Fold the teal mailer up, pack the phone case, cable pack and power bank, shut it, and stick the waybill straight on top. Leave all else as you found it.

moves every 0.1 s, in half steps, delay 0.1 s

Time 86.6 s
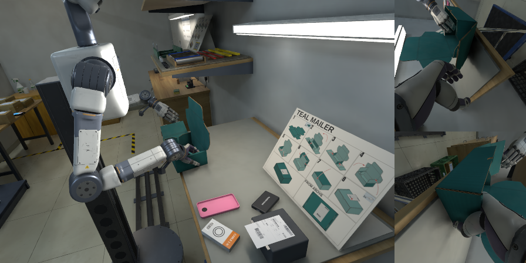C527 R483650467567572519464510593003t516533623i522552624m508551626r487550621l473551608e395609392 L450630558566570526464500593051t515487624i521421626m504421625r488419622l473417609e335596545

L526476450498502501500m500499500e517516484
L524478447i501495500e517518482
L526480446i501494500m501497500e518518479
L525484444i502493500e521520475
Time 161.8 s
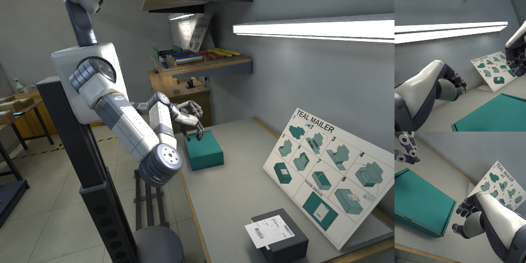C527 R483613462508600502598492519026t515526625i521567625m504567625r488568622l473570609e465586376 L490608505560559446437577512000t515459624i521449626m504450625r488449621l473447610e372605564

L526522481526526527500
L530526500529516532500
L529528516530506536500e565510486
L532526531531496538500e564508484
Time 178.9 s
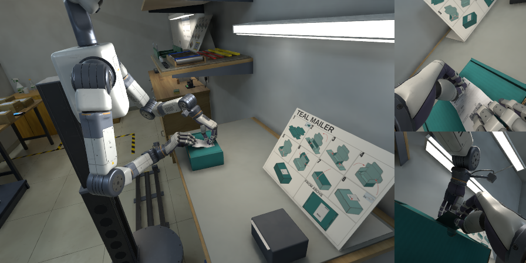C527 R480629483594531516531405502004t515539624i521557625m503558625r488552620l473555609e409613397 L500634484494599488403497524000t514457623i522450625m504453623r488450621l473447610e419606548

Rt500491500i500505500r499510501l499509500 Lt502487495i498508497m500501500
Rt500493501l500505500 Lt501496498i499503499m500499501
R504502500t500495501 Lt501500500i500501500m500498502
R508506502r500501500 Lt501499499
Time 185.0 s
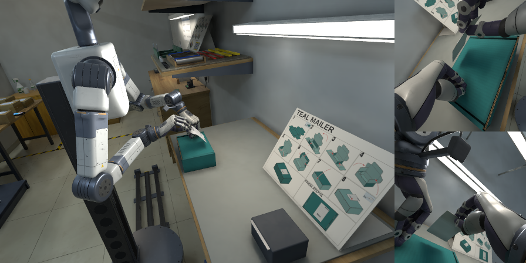C527 R477608482587545519544411509000t516540623i522551624m505550625r487547622l473549609e402610389 L477634505494599491410499544000t514459624i521449625m504452624r488449621l473447610e397600573

R499530503492500498500 L498490501
R496536502494500497500 L502482499
R494536501495498496500 L505476497
R486534499499498494500 L511474494
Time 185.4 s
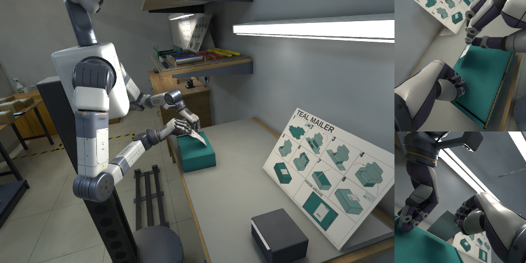C527 R477614482588544517542410513000t516540623i522551624m505550625r487547622l473549609e403610389 L477631505493599491410498544000t514459624i521449626m504451625r488449621l473447610e397600573

R479532495501500493500 L514476493500502500500
R477532494502500492500e507500496 L516480492
R479532495502500490500 L514484493
R485532497502500490500 L512488493
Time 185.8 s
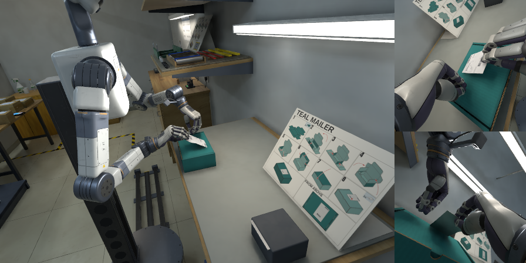C527 R472622481591538518536407513000t516540623i522551624m505550625r487547622l473549609e404610388 L480626503493599491411498545000t514459624i521449626m504451625r488449621l473447610e403600572

R486534499502500490500 L512490493
R487536498502500490500 L507494496
R489534497502500492500t501513495i498490496m500492496
R495522498502500495500
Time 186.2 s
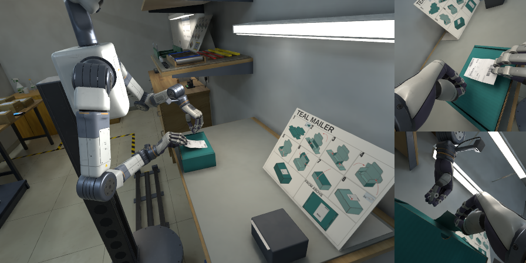C527 R470628481593531519530405512000t516540623i522551624m505550625r487547622l473549609e405610390 L482625502493599491411498545000t514459624i521449626m504451625r488449621l473447610e405600571

hold
R500500500
hold
hold
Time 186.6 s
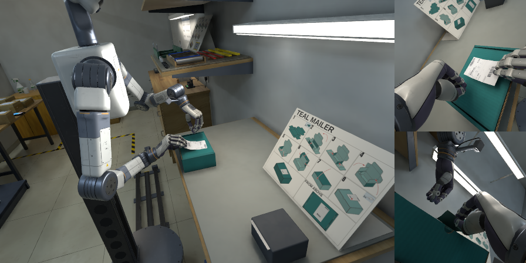C527 R469629480594530519528405511000t516540623i520551624m505549624r487547622l473549609e405611391 L482625502493599491411498545000t514459624i521449626m504451625r488449621l473447610e405600571

hold
R501500497500498500500 Lt501497499
R502500495500494500500
R502500492500492500500
R502500490500492500500
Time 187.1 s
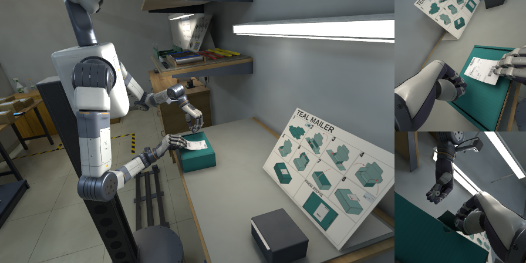C527 R470629480593530522528405512000t516540623i520551624m505549624r487547622l473549609e406610388 L482625503493599491411498545000t514458624i521449626m504451625r488449621l473447610e405600571

R502500492500492500500
R501502493500492500500
hold
hold
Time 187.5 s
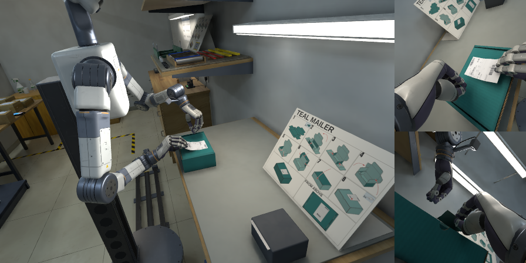C527 R470630478592530526527405514000t516540623i520551624m505549624r487547622l473549609e408609385 L482625502493599491411498545000t514458624i521449626m504451625r488449621l473447610e405600571

hold
L503500476
L506500452
R502500499 L507500437
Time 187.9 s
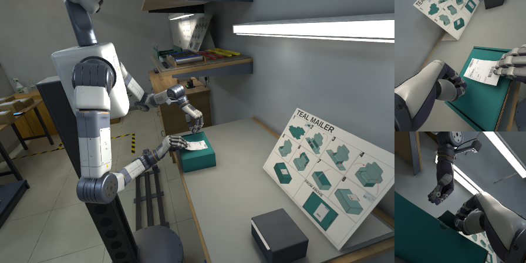C527 R470630479592530526527405514000t516540623i520551624m505549624r487547622l473549609e408609385 L483625498493599490411498545000t514458624i521449626m504451625r488449621l473447610e407602568

L509502436
L509502436
L507504440
L505516454
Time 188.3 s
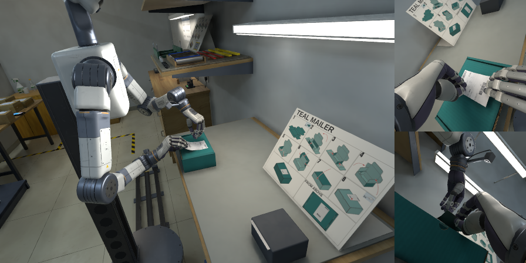C527 R470630478592530526527405514000t516540623i520551624m505549624r487547622l473549609e408609385 L484625485493599491411498545000t514458624i521449626m504451625r488449621l473447610e413605557

L503528471
L501530486
L500526496
L500524500
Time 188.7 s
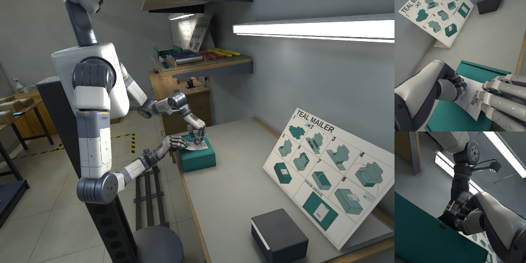C527 R470630478592530526527405514000t516540623i520551624m505549624r487547622l473549609e408609385 L485631480493599491411498545000t514458624i521449626m504451625r488449621l473447610e412606554

L498524501
L500524500t500498499
L500526500t500495498i499504499m500501500
L499526503t501486495i499508497m500502499
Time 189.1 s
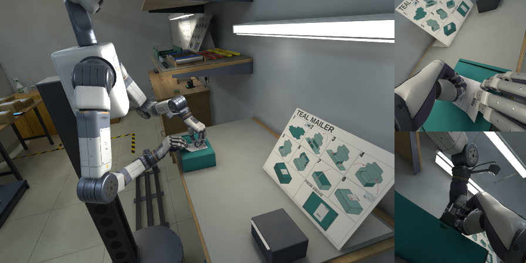C527 R470630478592530526527405514000t515539623i520550624m505549625r487547622l473549609e408609385 L485634480494599490411499545000t515459624i521449626m504452624r488449621l473447610e411607554

Lt502480491i499511495m500503498
Lt503479492i499511495
hold
hold
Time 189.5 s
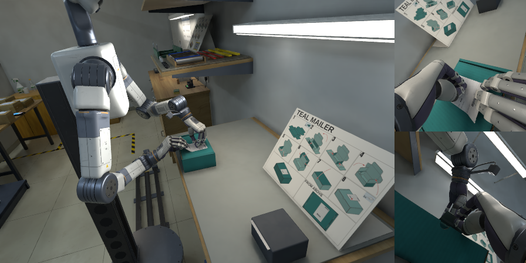C527 R470630478592530526527405514000t515538623i520550624m505549625r487547622l473549609e408609385 L485634480494599490411500545000t514456623i522451625m504452623r488450621l473447610e411607554

L496518502m501503499
L496514502
L498508501
L498504501
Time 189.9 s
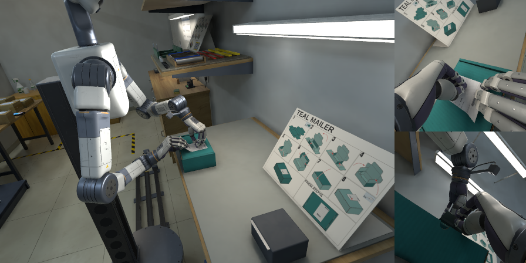C527 R470630478592530526527405514000t515539623i520550624m505549625r487547622l473549609e408609385 L485634480494599490411499545000t515455623i523450625m504452624r488450621l473447610e411607554

R498498501500504500500
R497498504500506500500 L498504501
R498498505500508500500t501515495m499493496r501496498
R499500507500506500500
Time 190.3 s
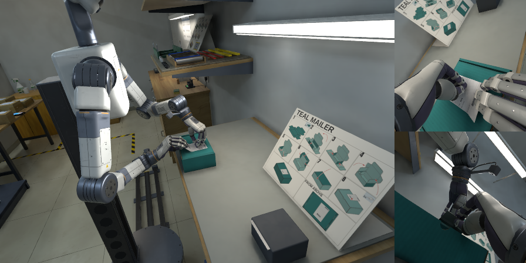C527 R470630479592530523528405513000t515539623i520550624m505549625r487547622l473549609e407610387 L485634480494599491411499545000t515455623i523450625m504452624r488449621l473447610e411607554

R498500505500504500500
Rm501494497r500499499
hold
hold
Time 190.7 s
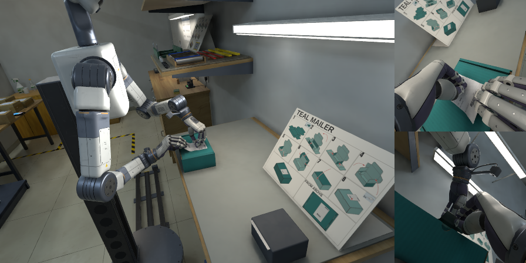C527 R470630479593530521528405513000t515539623i520550624m504549625r487546621l473549609e406610388 L485633481494599491411499545000t515455623i523450625m504452624r488449621l473447610e411607554

Rt500507498i500495498m500497498
Rt500499500i500499500m499500500
R503500501t500498500i500502500m499502500r500502500l500502500
Rt500496500i500504500m500504500r500504500l500505500
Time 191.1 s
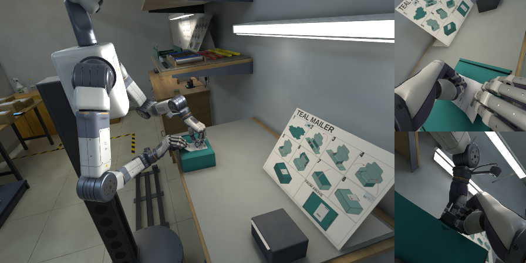C527 R470630479593530521528405513000t515538623i520551625m503550625r487546621l473550609e406610388 L485633480494599491411499545000t515455623i523450625m504452624r488449621l473447610e411607554

Rt500492500i500509500m500512500r500510501l500511500
Rt500491500i500509500m500510500r500513501l499514500
Rt500492501i501506501r500511501l500509500
Rt500493501m501502500
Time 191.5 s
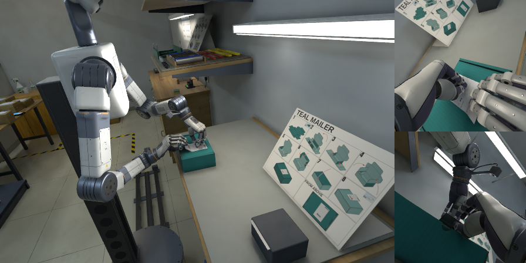C527 R470630479593530521528405512015t515530623i520560625m503561625r487559622l473563609e406610389 L485634480494599491411499545000t515455623i523449625m504452624r488449621l473447610e411607554

Rl500501500 L498508501
R502504499t500495501r500501500 L498512501
R503506501 L498518501
R503508501 L498524501t502491496i498507497m500501500
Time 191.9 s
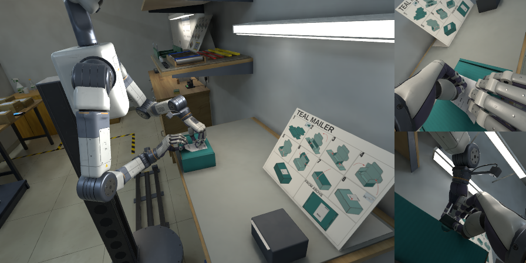C527 R470629479593530521528405512017t515530624i521561626m504561625r487562622l473564609e406610389 L485634480495599490411499545000t515455623i523450625m505452623r488450621l473447610e411607554

R500508500 L498526501t500500499i498502499m499498501
R496508497500500500500i500501500 Lt500501500i499501500m499497502
R491506496t500494502 Lt501496498i499502499m499498501
R485506497e498500496 L498526505t502487495i499506497m500500501
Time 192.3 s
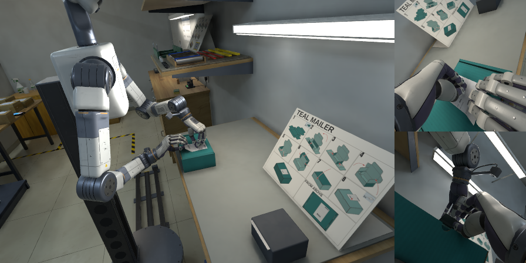C527 R469630479593530521528405512016t515530624i521562626m504561625r487562622l473564609e406610389 L485634480495599490411500545000t514458623i521451625m504453623r488451621l473447610e411607554

R483506498t500493501 Lt503481492i499509496m500502500
R482506496t500494500 Li498510496m501502500
R479506495 Lt503481493
R475506495
